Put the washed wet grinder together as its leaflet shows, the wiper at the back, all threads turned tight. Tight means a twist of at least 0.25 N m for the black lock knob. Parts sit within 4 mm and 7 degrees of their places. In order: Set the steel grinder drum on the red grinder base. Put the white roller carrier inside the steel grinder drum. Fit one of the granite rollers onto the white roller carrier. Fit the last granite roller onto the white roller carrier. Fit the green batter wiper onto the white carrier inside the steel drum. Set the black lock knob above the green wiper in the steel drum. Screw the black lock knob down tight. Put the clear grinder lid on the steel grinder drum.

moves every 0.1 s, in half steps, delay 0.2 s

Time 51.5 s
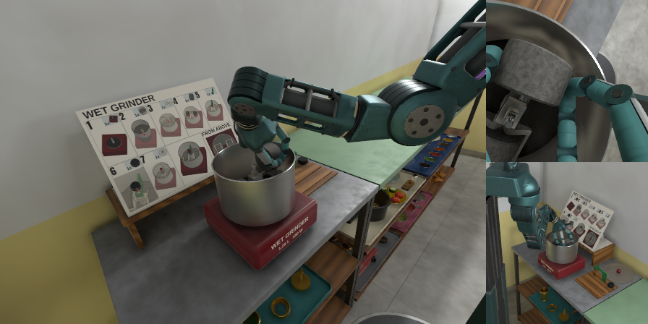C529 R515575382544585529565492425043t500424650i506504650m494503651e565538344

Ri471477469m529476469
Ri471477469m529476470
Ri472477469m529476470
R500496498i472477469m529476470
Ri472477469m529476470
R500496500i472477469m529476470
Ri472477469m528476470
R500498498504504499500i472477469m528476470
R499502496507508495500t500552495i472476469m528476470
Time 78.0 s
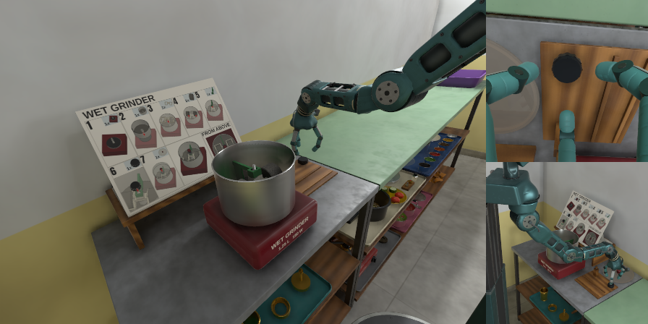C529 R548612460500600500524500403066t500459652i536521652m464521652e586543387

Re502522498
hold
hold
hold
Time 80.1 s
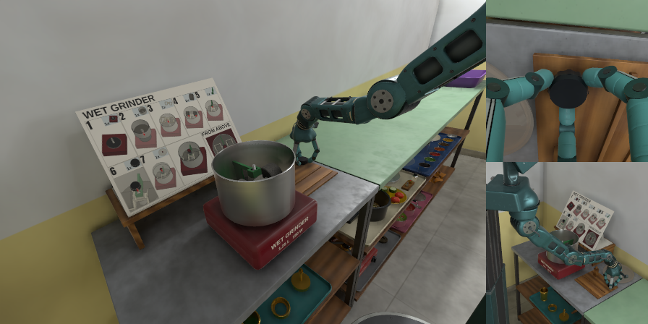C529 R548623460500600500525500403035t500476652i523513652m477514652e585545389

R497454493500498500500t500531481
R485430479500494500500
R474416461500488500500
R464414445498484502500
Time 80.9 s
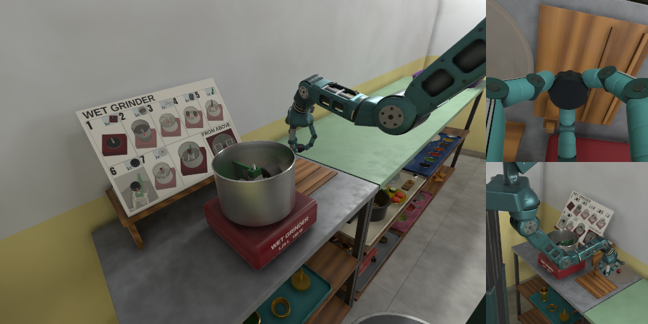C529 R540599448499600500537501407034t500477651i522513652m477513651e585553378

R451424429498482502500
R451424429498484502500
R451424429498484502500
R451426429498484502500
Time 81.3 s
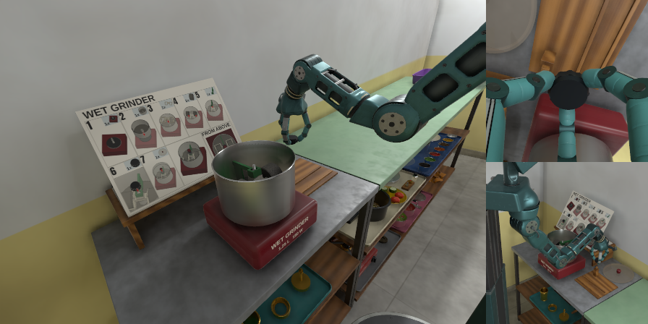C529 R531583434498600499549501413034t500477651i522513652m477513651e580553374

R449430427498484500500
R448436421500482500500
R447448414500482500500
R446464408500480498500
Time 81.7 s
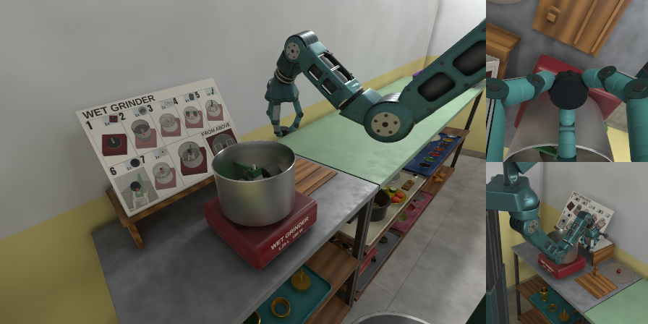C529 R520569419497600499558501419034t500477651i522513652m477513651e572550371

R445480404500480498500
R445498402500482498500
R447512404500482498500
R450518409500484498500
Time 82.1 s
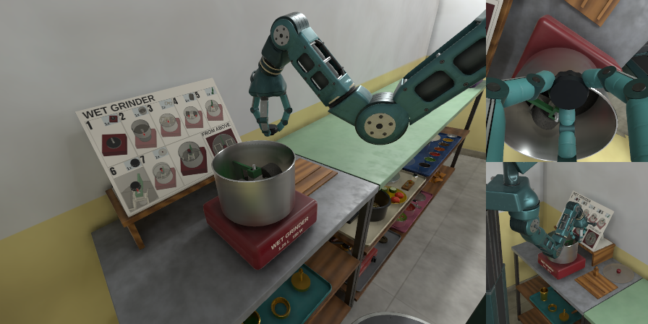C529 R509562400498600499569501428034t500477651i522513652m477513651e565549363

R456522420500486498500
R472528447500490500500
R486530473
R497520493
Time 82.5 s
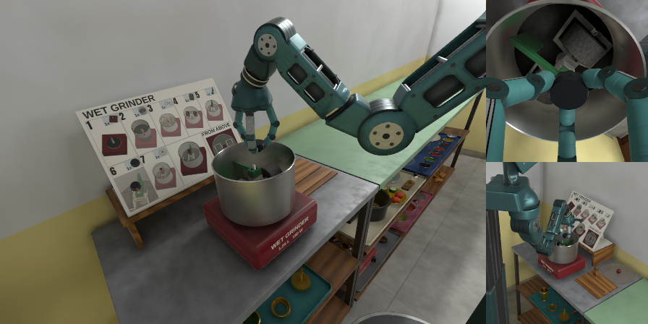C529 R500566382500600500577500436034t500477651i522513652m477513651e563550355

R500508500500500500500
hold
hold
R498506500
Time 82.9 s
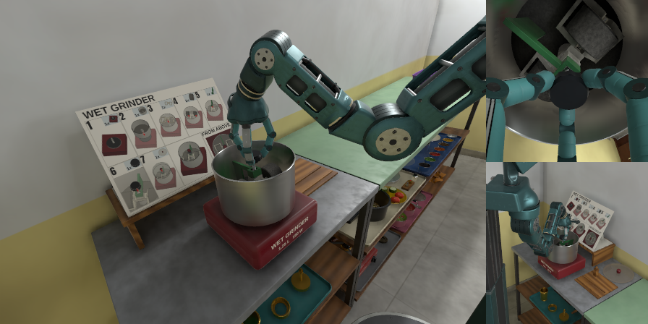C529 R499570381500600500577500437034t500477651i522513652m477513651e564551354

R498512502498500498500
R498516502
R500516502
R500516500
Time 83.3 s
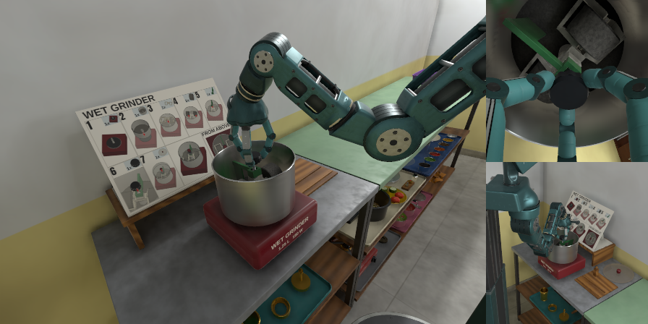C529 R498571381501600499577499437034t500477651i522513652m477513651e564551354

R500514500502502500500
R500508500502516500500
R500504500500532500500
R500500500500540500500
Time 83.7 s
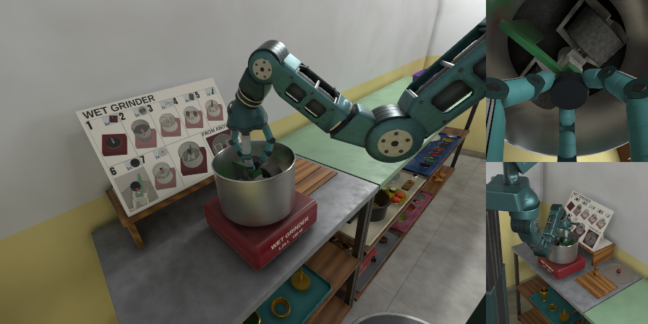C529 R498574381501600500576499436034t500477651i523513652m477513651e565552353

R500500500500542500500t500530482i460478469m539479471
R500500500500542500500i460478469m539479471
R498500500500542500500i460478469m539479471
R498500500500542500500i460478469m539479471
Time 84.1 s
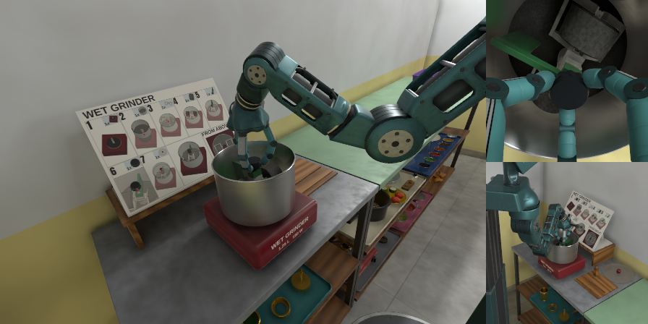C529 R498574381501600499556499417034t500477651i522513652m477513651e562550352

R498500500500542500500i460478469m539479471
R498500500500542500500i460478469m539479471
R498500500500542500500i460478469m539479471
R498500500500542500500i460478469m539479471
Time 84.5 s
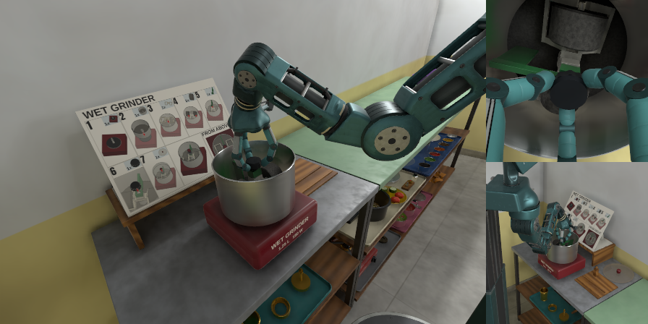C529 R499574381500600499529499404034t500477651i522513652m477513651e559548351

R498500500500538500500i460478469m539479471
R498496500500524500500i460478469m539479471
R498492500500510500500i460478469m539479471
Ri460479469m539479471
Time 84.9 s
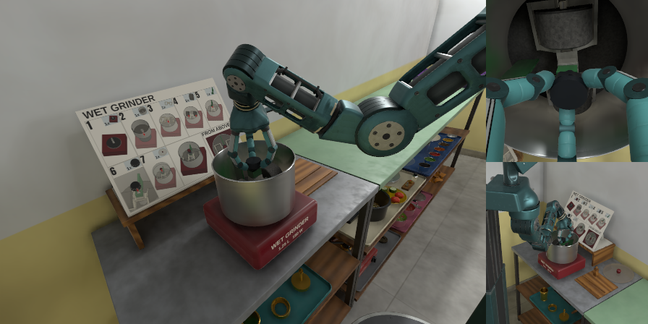C529 R499574381500600499501499400034t500477651i523513652m477513651e557545351

Ri460479469m539479471
Ri460478469m539479471
Ri460479469m539479471
Ri460479469m539479471
Ri460479469m539479471
Rt500524488i468483480m531484481
R498494500t500508497i488494495m512494495
R498496500t500499500i500500501m500500501
R498494500t500499500i501500500m499501500
R498492500t500499499i501500499
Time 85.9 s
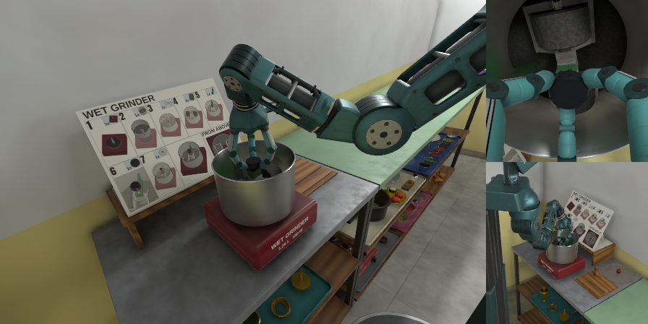C529 R499574381501600499499499400036t500476652i523513652m477514652e556545351

R500486500t500499499i501500499m498501499
R500484498t500494500i503502499m495503500
R502488498t500490501i507504500m493504501
R502496498i506503500
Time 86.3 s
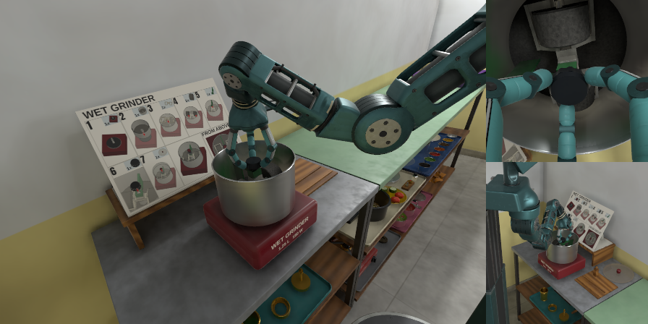C529 R498572381500600499500499400041t500473651i526515652m475515652e556544351

hold
hold
R517500493502490500500t500502500i498499500m503498500
R537500486502478500500t500504500i496498500m505497500
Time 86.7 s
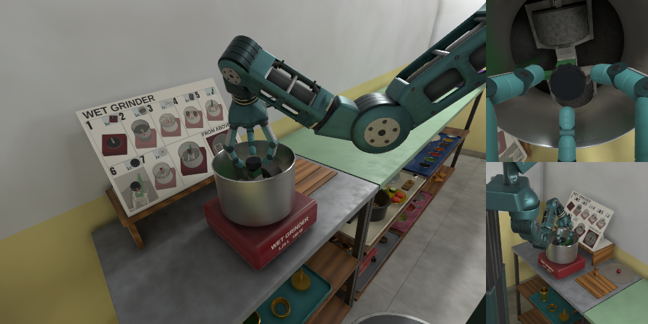C529 R499571381500600499500499400056t500464652i532518652m469518653e555544351

R549502484502472500500t500504500
R549504488500470500500t500504500i496498500m505497500
R537508496500470500500t500504500i496498500m505497500
R519510497500470500500t500504500i496498500m505497500
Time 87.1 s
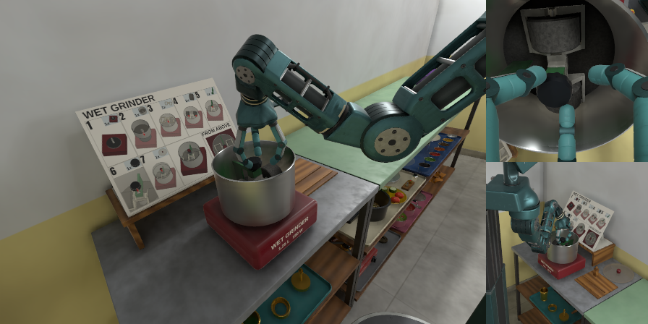C529 R506571378500600501514501401047t500468652i528516652m473516653e563551349

R484510473500470498500t500504500i496498500m505497500
R452506447500472498500t500504500i496498500m505497499
R422502457500472500500t500504500i496498500m505497499
R392500480497466506500i496498500m504497500
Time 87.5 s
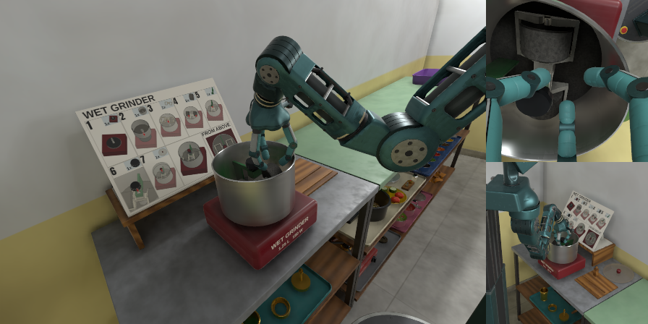C529 R508573375501600501535501406036t500473652i524514652m479512653e565553347

R375498522499462506500t500498503i496498500m504498500
R414510565500466498500t500495505i496498500m504498500
R476508587498468500500i496498500m504498500
R535500597499470504500t500504500i498499501m504498500
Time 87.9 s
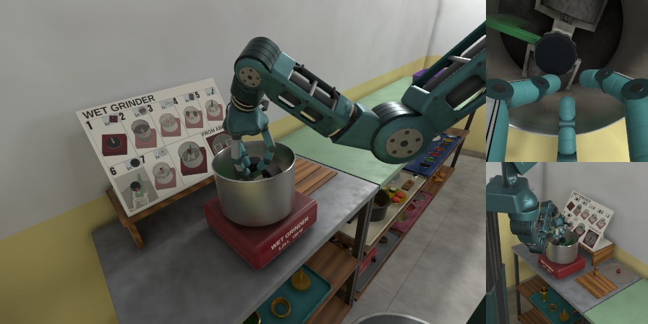C529 R491573374501600501553500415024t500480652i519511652m484509652e556546350

R575500571499472504500t500505500i501501503m504498500
R588500533499474504500i500500502m504498500
R573498486500482502500t500505500i497498500m504498500
R559508447t500504500i496498500
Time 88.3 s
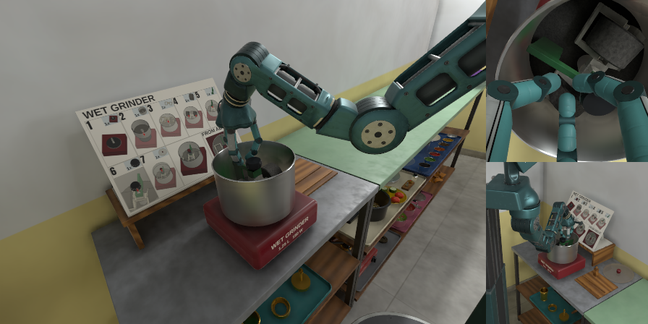C529 R496573389499600501569501428013t500485652i514508652m489506652e564550357

R524506427i496498500
R494504424t500502499i498499499m498501502
R457502438t500507496i492495495m505497497
R421500449498496502500t500508496i488493492m512493492
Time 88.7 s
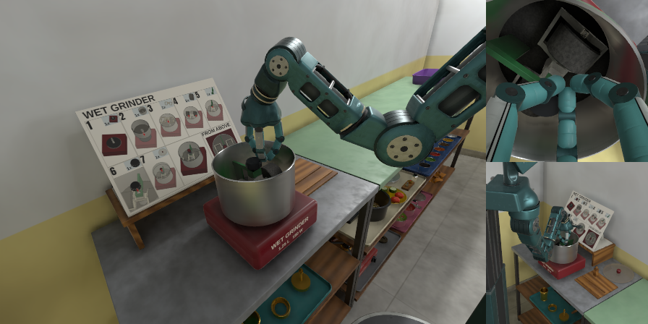C529 R507573381500600502573501431003t500489652i510506652m494504651e570555352

R406502491t500503499i489494494
R415508537t500504498i488493492m514492491
R460506572i489493493
R509504591t500506497i491495494m512493492
